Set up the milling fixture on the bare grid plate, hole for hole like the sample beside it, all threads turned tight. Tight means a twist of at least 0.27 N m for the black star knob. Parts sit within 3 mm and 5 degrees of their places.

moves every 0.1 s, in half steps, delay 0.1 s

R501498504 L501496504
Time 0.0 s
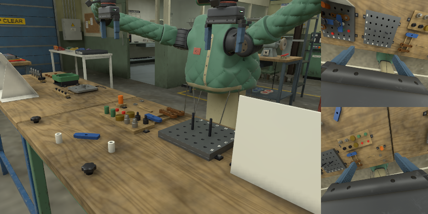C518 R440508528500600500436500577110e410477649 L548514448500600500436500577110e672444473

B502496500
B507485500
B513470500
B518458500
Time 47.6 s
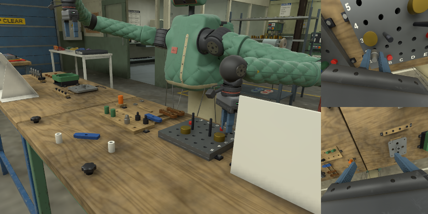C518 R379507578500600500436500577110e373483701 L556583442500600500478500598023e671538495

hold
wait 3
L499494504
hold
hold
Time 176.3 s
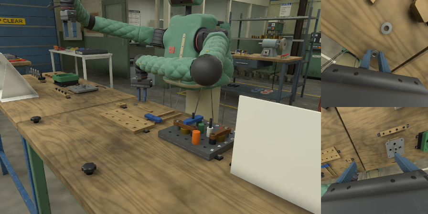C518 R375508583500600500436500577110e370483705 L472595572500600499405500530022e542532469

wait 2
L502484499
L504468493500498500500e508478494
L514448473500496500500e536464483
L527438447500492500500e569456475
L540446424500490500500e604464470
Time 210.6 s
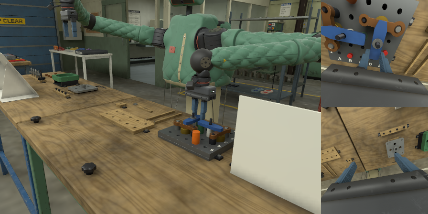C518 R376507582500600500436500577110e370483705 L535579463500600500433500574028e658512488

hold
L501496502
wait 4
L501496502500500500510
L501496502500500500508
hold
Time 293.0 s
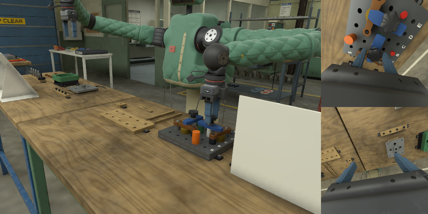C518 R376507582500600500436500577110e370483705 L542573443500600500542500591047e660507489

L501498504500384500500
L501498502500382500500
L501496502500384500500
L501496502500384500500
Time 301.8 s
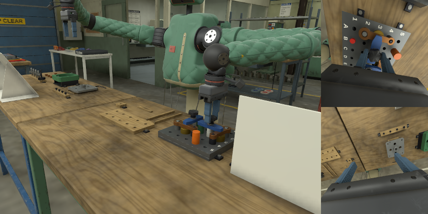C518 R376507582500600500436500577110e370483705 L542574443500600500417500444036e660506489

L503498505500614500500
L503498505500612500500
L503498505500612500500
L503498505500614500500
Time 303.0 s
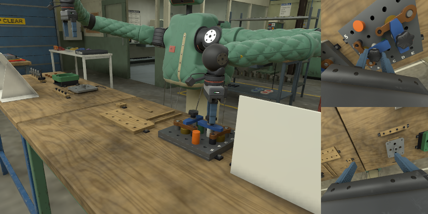C518 R376507582500600500436500577110e370483705 L542574443500600500521500598036e660507489

L503498503500614500500
L503498503500614500500
L504498501500612500500
L504498501500614500500
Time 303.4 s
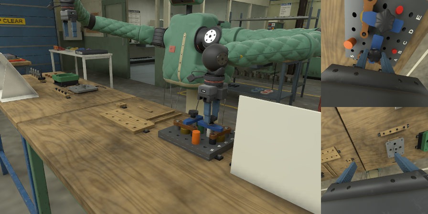C518 R376507582500600500436500577110e370483705 L542574443500600500585500553036e660507489

L504498501500612500500
L504498501500612500500
L504498501500608500500
L504498501500584500500
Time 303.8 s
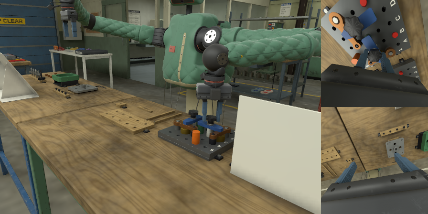C518 R376507582500600500436500577110e370483705 L542574443500600500598500479036e660506489

L504498501500558500500
L501496502500488500500
hold
hold
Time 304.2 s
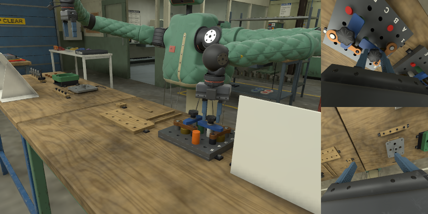C518 R376507582500600500436500577110e370483705 L542574443500600500595500470036e660506489

hold
hold
L501496502500506500500
L501496502500514500500
L501496502500516500500
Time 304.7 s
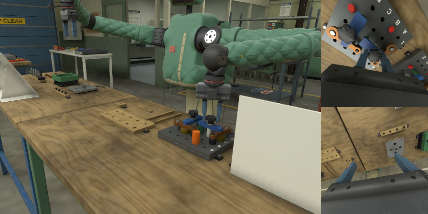C518 R376507582500600500436500577110e370483705 L542574443500600500594500467036e660507489

L501496502500514500500
hold
hold
L501496502498502499511
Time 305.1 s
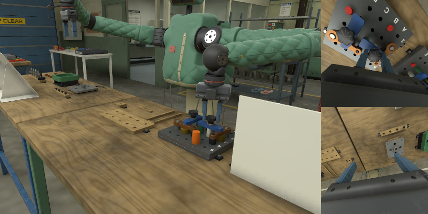C518 R376507582500600500436500577110e370483705 L542574443500600500593500462036e660507489

hold
hold
L501496502500502500500
L501494504
L503486505
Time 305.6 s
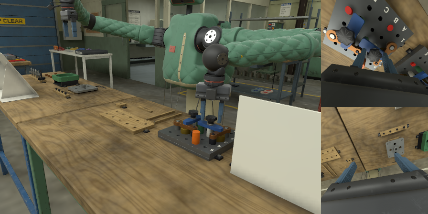C518 R376507582500600500436500577110e370483705 L542574443500600500592500462047e660507489

L501470504
L499444502
L496424501500500500540
L488408499500500500540
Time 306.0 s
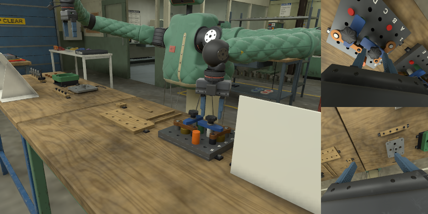C518 R376507582500600500436500577110e370483705 L542567443500600500592500461047e660506489

L479400494500500500540
L469402491500500500540
L462406487
L461420489
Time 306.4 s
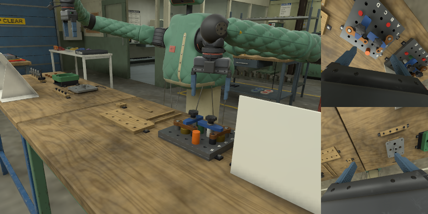C518 R376507582500600500436500577110e370483705 L537547441500600500592500461110e651522483

L467432493
L480452499
L487468501e455516481
L497484503e472506488
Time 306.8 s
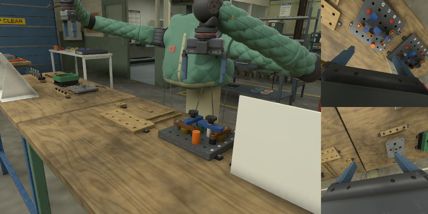C518 R376508582500600500436500577110e370483705 L531536439500600500592500461110e640530478

Le479508492
hold
L500498500
hold
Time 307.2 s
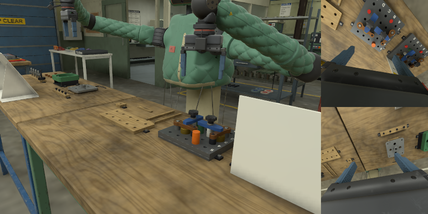C518 R376507582500600500436500577110e370483705 L530535439500600500592500461110e639530478

hold
hold
hold
hold
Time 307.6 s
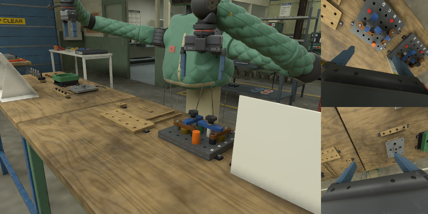C518 R376507582500600500436500577110e370483705 L530535438500600500592500461110e639530478

hold
hold
hold
L501496504
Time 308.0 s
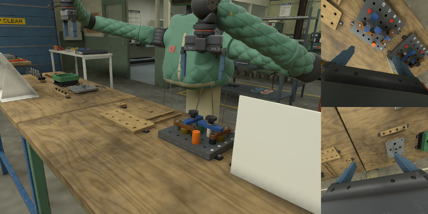C518 R376507582500600500436500577110e370483705 L530535438500600500592500461110e639530478

hold
hold
hold
hold
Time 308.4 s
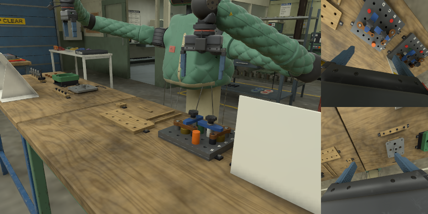C518 R376507582500600500436500577110e370483705 L530535438500600500592500461110e639530478

done
